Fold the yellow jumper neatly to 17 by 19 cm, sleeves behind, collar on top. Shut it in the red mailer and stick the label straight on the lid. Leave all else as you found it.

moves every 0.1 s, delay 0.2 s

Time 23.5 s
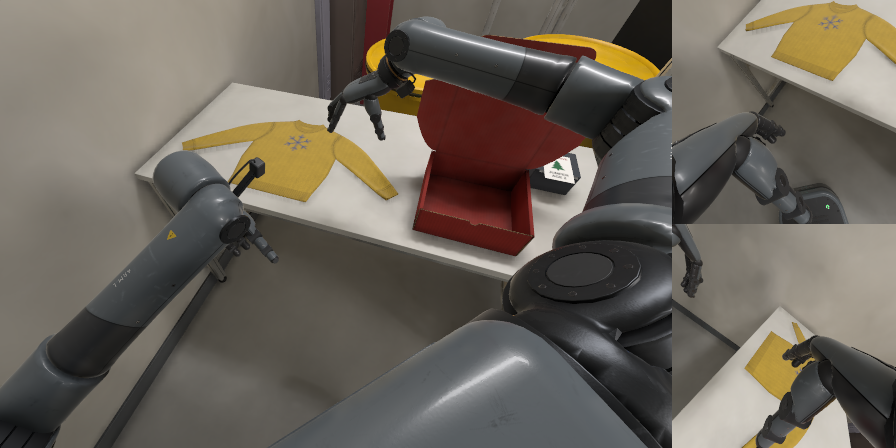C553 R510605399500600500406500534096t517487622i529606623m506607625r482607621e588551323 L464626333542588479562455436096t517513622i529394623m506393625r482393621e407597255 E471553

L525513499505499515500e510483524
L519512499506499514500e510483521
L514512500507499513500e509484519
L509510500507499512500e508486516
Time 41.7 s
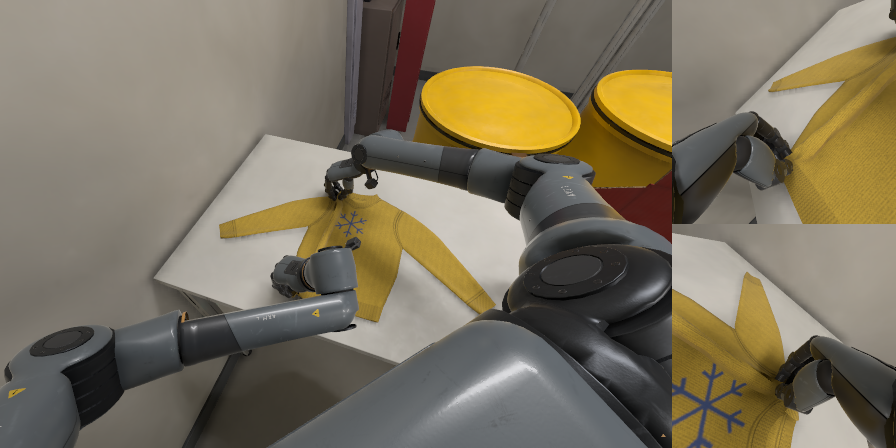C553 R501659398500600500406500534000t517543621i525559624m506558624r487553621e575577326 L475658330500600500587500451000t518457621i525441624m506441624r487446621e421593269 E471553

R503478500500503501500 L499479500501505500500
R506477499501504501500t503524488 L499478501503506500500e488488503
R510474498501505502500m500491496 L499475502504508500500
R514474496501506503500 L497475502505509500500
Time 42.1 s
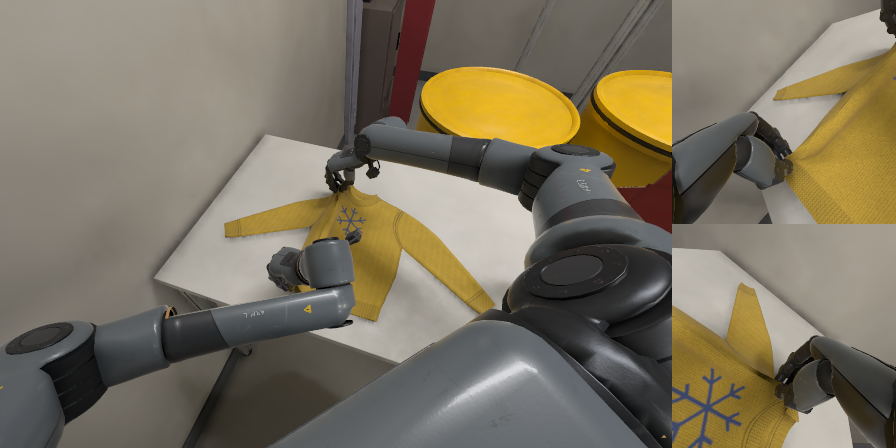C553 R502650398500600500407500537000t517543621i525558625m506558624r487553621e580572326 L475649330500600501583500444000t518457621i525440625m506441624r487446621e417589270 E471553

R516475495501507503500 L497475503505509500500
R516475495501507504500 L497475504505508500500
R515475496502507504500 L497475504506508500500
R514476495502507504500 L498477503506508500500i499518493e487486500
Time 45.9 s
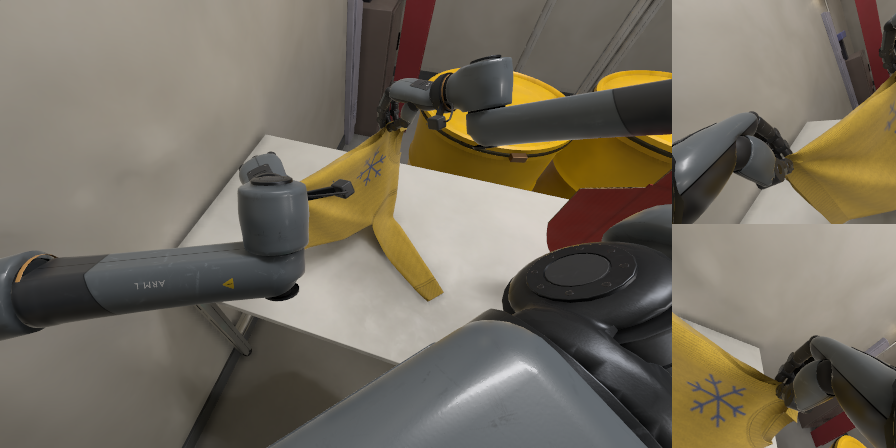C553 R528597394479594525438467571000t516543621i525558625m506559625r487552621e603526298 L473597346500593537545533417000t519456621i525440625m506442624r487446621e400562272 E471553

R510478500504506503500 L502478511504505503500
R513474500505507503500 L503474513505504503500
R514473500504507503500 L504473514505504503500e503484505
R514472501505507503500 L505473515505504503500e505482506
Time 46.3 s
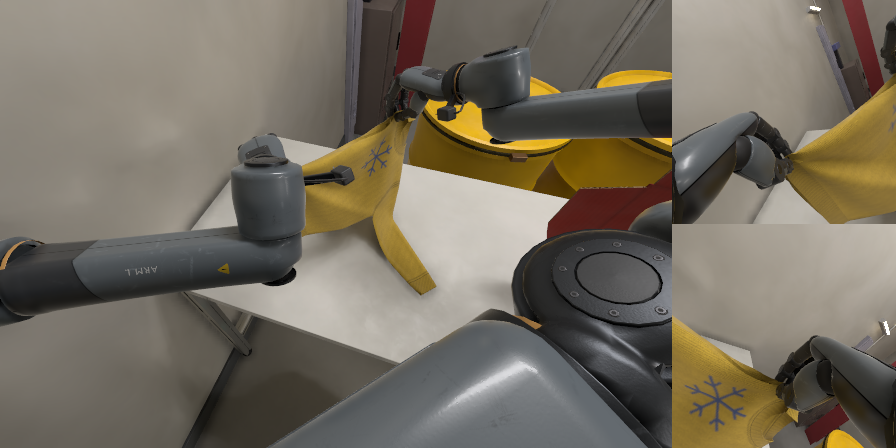C553 R532589394477592531445461574000t516543621i525558625m506559625r487552621e606525292 L473589350499591541539538416000t519456621i525440625m506442624r487446621e400557273 E471553

R514473501505506503500i498482493 L505473516505504504500
R514473502505506503500 L505473517506505504500
R514473502505507503500 L505472517506505503500
R514473501506507503500i498482492r500499500 L505473517505504503500
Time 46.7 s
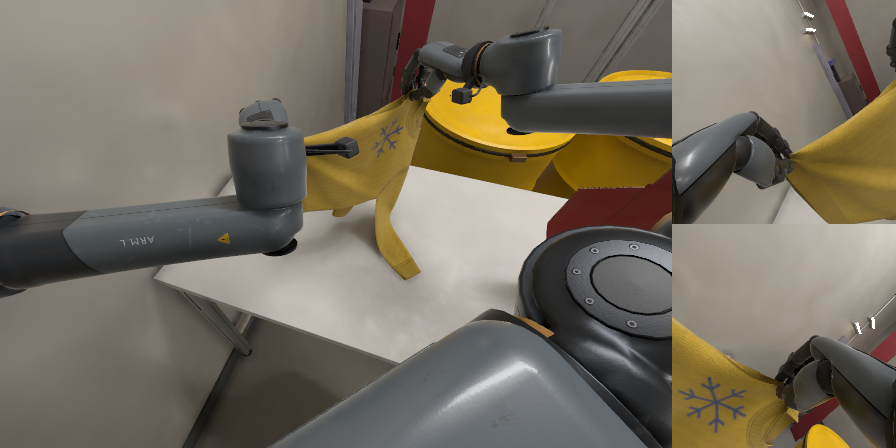C553 R538577395477589540454454576000t516543621i524558625m506559625r487552621e608524284 L475577357497588548532546417000t519456621i525440625m506442624r487446621e402551275 E471553

R514473501505507503500m500490496 L506474517505504503500e506485504
R514474501505507503500 L506474517505504503500
R513474501505507503500 L506474516505504503500
R512474500505506502500m500490495 L506475516505503503500
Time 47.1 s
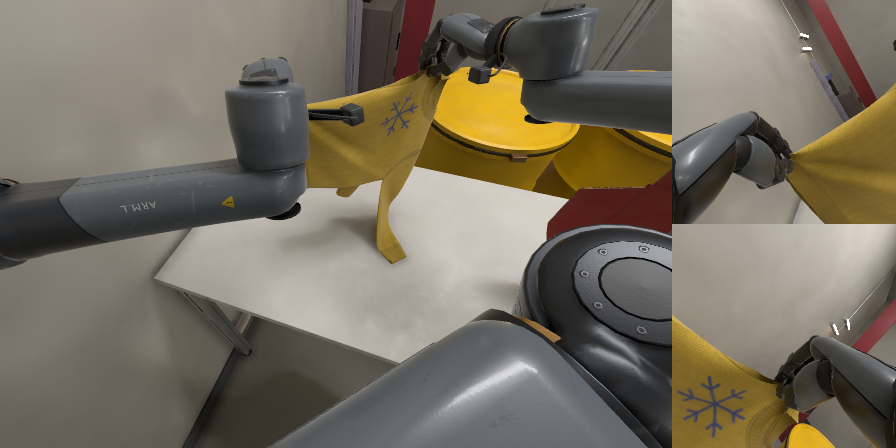C553 R545565396478584549464446576000t516543621i524558625m506559625r487552621e609525277 L478566365496584555524554419000t519456621i525440625m506442624r487446621e404545277 E471553

R511475500504506502500 L506476515504503503500
R511476500503506501500 L506476514503503503500
R511477500503505501500 L506477514503502503500e509487504
R510478500503505501500e499498492 L506478513503502502500e510486504
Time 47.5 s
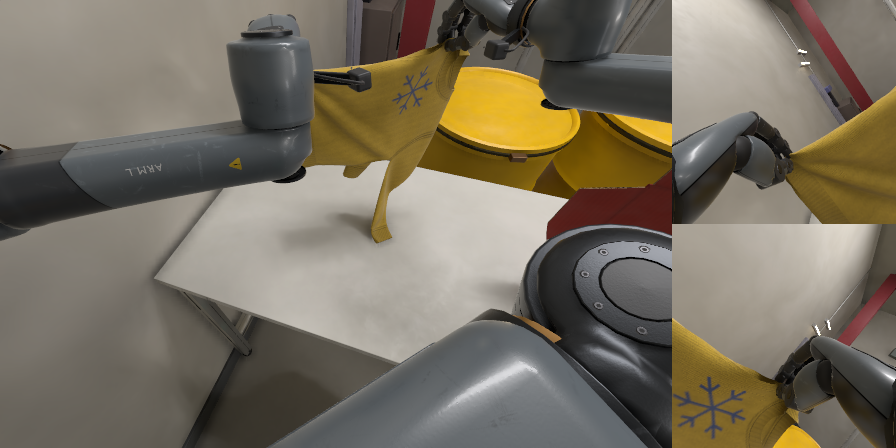C553 R550555397480580556473440576000t516543621i524558625m506558625r487552621e609523273 L481555372495580560517559421000t519456621i525440625m506442624r487446621e408541279 E471553

R510479501503505501500e500499493 L507479512503502502500
R509480500503505500500e500499494 L506480512503502502500
R509481500503505500500 L506481512503502502500
R507482500503504501500 L506483510503501502500
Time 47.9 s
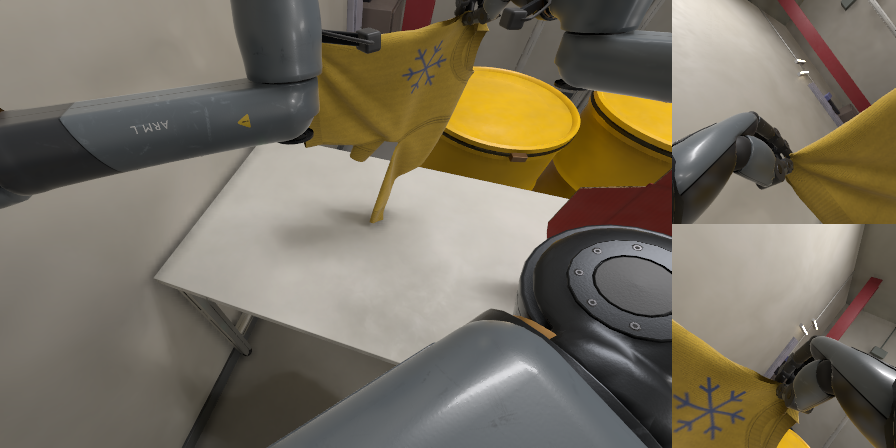C553 R554545397483577561480437575000t516543621i524558625m506558625r487552621e608522269 L483545378494578563513563423000t519456621i525440625m506442624r487446621e413535281 E471553

R507484500502504501500 L505484509502501502500
R506486500502504501500 L504485509502501502500
R505487499502503500500 L504487507502501502500
R503491499501502500500 L503492504
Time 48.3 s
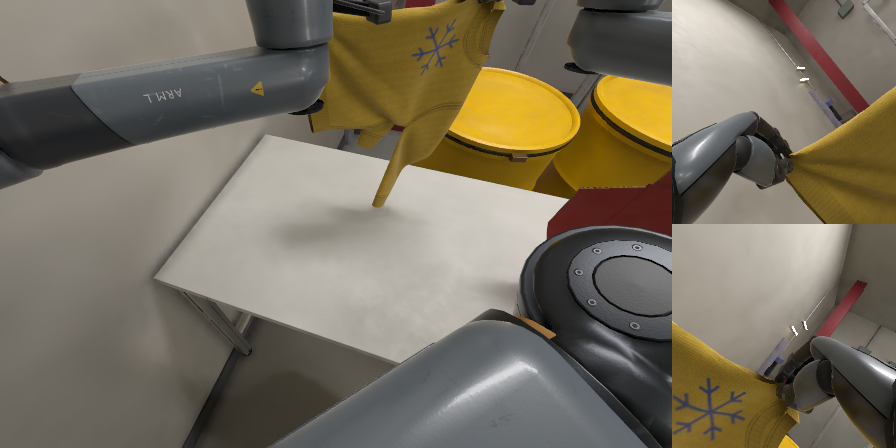C553 R558538397487575565485434574000t516543621i524558625m506558625r487552621e608521268 L486538383493575565510566425000t519456621i525440625m506442624r487446621e417532282 E471553

L501496502501501500500
Lt502477489
hold
hold
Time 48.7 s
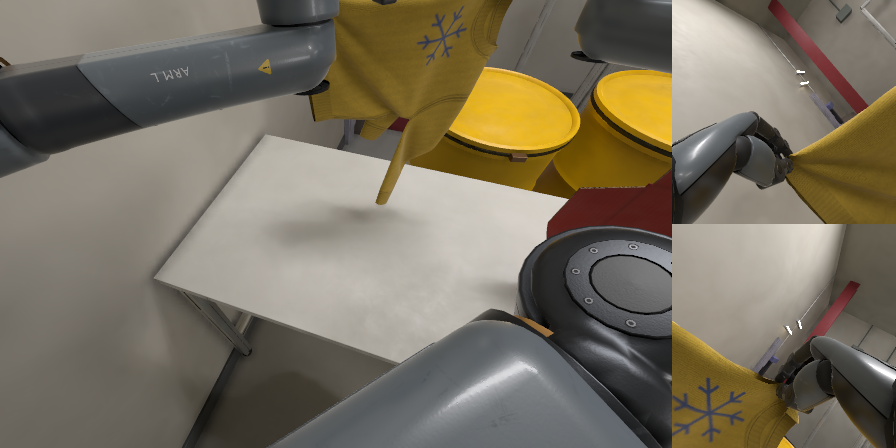C552 R559535397488574566487433573000t516543621i524558625m506558625r487552621e608520267 L487535384492574567508567426000t519456621i525440625m506442624r487446621e418532283 E471553

L500500499m500509496r500501500
Li498520492
R499500500 L499500499t502477488
L498500499m500510496 B500500499
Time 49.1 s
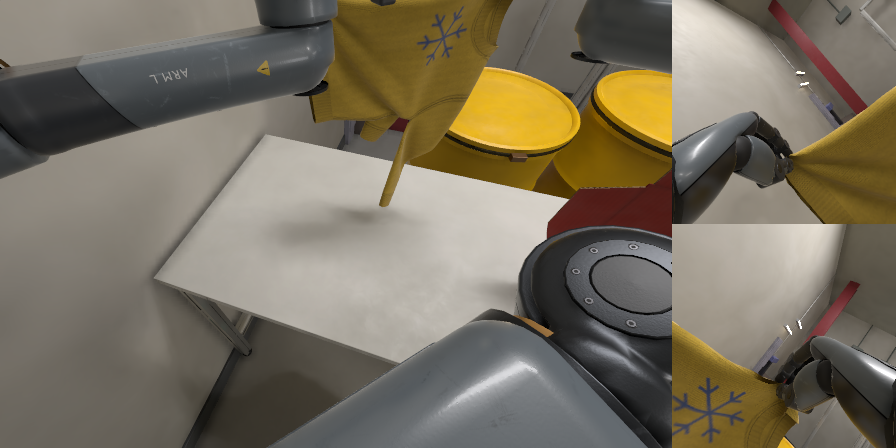C553 R559535397488574566487433573000t516543621i524558625m506558625r487552621e608520267 L487535384493574567508567426000t519456621i525439625m506441625r487447621e418532283 E471553

R498499500 L498500500500499500500 B500500497
R498499500 L498499500 B500500496
R498500500 L498499499 B500500494
R497500501500499500500 L497499499 B500500493
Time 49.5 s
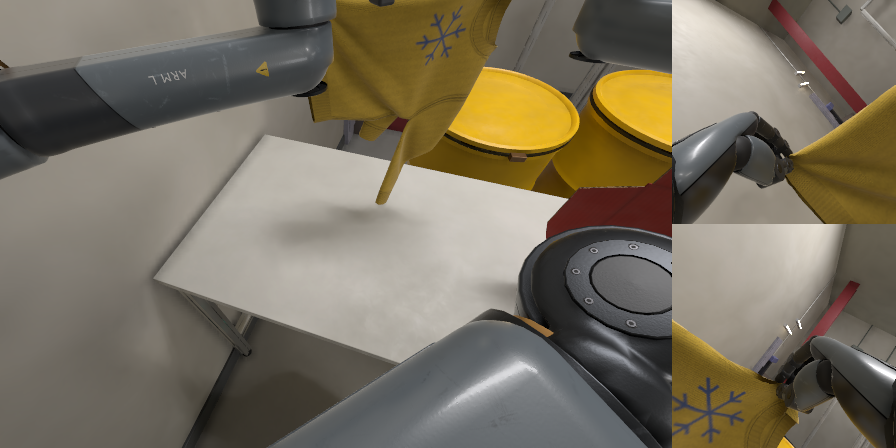C553 R558535397488574566487433573000t516543621i524558625m506558625r487552621e608520267 L486535384492574567508567426000t519456621i525440625m506442625r487447621e418532283 E471553

R495499501 L496500499500499500500 B500500492
R493499502500499500500 L494500499 B500500492
R491500502500498500500 L492500499500499500500 B500500491
R490500502 L490500499500498500500 B500500490
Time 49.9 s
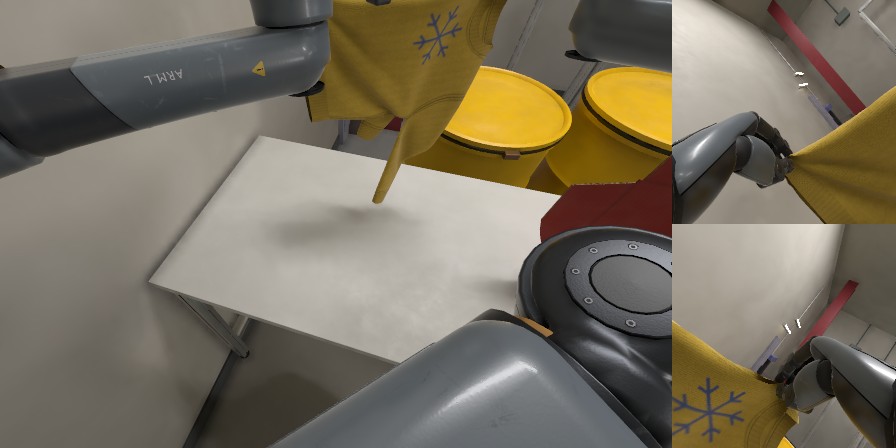C553 R556535398487574566486433573000t516543621i524558625m506558625r487552621e608520269 L484535384492574567509567426000t519456621i525440625m506442625r487447621e416532282 E471553

R490499503501498500500 L490500498e495497497 B500500489
R489499503 L490499498500498500500 B500500488
R488499503500498500500 L489499498500498500500 B500500487
R486499503500498500500 L488500498500498500500 B500500485
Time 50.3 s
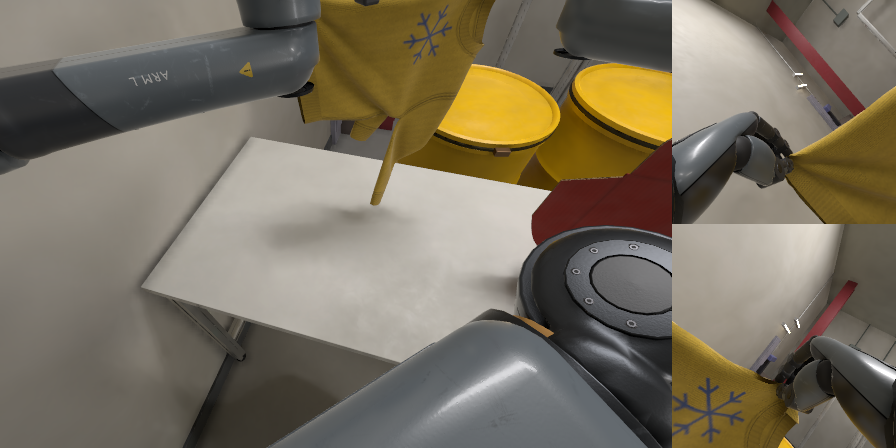C553 R552535399486574566484433572000t516543621i524558625m506558625r487552621e608521272 L480535384490574566511567427000t519456621i525440625m506442625r487447621e414531281 E471553

R485500503500498500500 L486500497500497500500 B500500485
R484499503500497500500 L485500497500497500500 B500500484
R482500504500497500500 L484500497500497500500 B500500484
R481500504500497500500 L483499496500497500500 B500500482
